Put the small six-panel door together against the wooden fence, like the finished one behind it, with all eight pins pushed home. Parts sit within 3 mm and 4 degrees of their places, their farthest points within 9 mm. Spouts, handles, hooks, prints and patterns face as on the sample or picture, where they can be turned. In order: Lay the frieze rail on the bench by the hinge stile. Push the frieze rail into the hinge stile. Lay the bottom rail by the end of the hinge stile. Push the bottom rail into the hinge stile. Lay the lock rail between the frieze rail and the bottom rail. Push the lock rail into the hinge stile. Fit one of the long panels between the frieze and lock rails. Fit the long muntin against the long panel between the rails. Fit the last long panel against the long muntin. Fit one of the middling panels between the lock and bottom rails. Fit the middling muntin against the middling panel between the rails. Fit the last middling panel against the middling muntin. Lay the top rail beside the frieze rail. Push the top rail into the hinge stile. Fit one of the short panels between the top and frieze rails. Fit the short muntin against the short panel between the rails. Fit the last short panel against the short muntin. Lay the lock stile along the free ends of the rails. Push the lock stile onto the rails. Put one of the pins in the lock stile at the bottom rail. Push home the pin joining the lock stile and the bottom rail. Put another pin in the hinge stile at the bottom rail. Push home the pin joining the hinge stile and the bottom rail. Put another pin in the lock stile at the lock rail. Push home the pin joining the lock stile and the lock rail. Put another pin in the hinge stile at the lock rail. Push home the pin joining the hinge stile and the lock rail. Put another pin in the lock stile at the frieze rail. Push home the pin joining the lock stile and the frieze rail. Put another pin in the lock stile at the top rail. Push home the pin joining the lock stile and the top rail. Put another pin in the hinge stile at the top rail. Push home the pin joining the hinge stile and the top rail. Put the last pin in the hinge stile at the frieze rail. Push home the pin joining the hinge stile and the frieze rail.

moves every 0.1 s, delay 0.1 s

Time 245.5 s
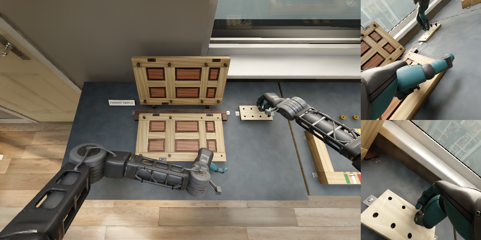C569 R606687341500600500501500600012t515531624i524558625m506558626r490540566e628594241 L526689272500600500459500409000t609459566i520458564m505460563r490462558e426625264 E500569

Rt500500499i500495500m500499499 L497516497
Rt500504499m500498499 L496518498m501500503
Rt500508498i499499499m500496498r500500499 L496517498m500498503
Rt501512497i499498498m500494497r500500497 L495515498m499497503
Rt501514496i498496498m500492496 L495513497m498496503
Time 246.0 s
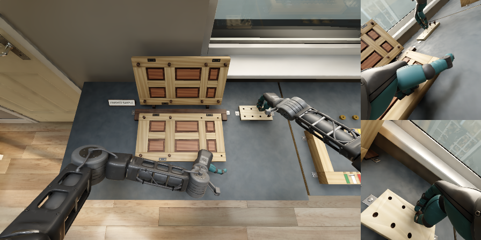C569 R606687341500600500501500600007t515533625i524553625m506556626r490540566e628594241 L527693271500600502459502409000t609459566i520458564m506461564r490462558e427626263 E500569

Rt500509498i499498499m500494497r500500497 Lm498496503
Rr500500497
Rr500500497 L496513498497500501500m500498503
Rr500500497 Lm501500503
Lm502501503
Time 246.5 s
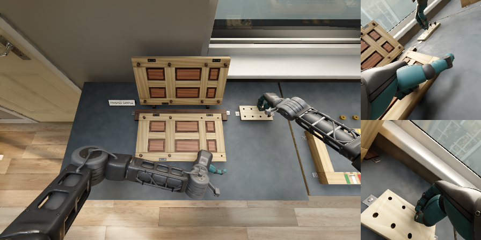C569 R606687341500600500501500600006t516534625i523553625m507556626r490540561e628594241 L526693271501600503459503409000t609459566i520458564m504458564r490462558e426627262 E500569

Rr500501498 Lm503502503
Lm503502502
R500500498 Lm502501501
Rm499493497r500501499 Lm499499500
Lm497497499
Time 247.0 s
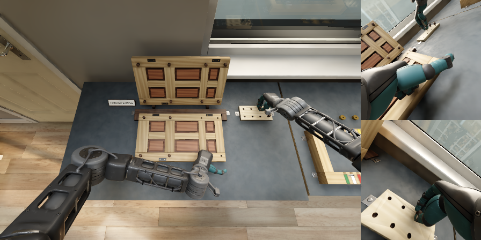C569 R606687341500600500501500600006t516534625i523553625m507556626r490541558e628594241 L527693271501600503459503409000t609459566i520458564m508462565r490462558e426627262 E500569

Lm496496499
R499500499t499509497r500501499 Lm497495500
R499493499 L496513497m498496501
R500481499 L498513496m499498503
R493473497 L499513496m501501505
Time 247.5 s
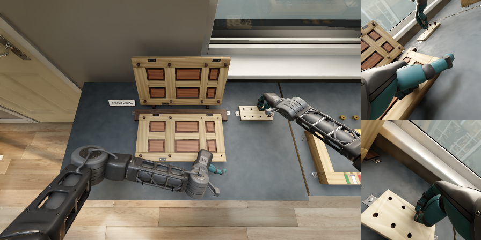C569 R606686341500600500501500600006t515534625i523553625m506556626r490542557e628593241 L526693271501600503459503409000t609459566i520458564m503457562r490462558e426626262 E500569

R480472495 L498513494m503502506
R465479492 L495513493m503502506
R452491490 L491513495m504502504
R445499489 L490513498m503502500
R442501489e490510512 L491514501m501500496
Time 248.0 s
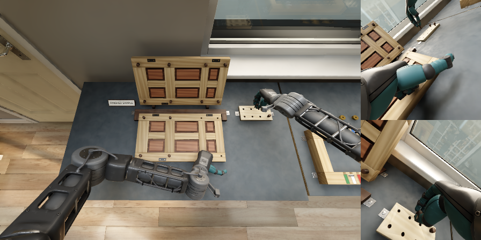C569 R593674339500600500501500600006t515534624i523553625m506556626r490543557e630591239 L527693271501600503459503409000t609459566i520458564m507461568r490462558e426627262 E500569

R442501488e488510514 L493513502m498499493
R443501489t500510497m499492496r500501499 L496513501m496498494
R444502488t500511497 L497513498m496497496
R443501488 L496512494m496495501
R444500488e478516519 L497510492m498495505
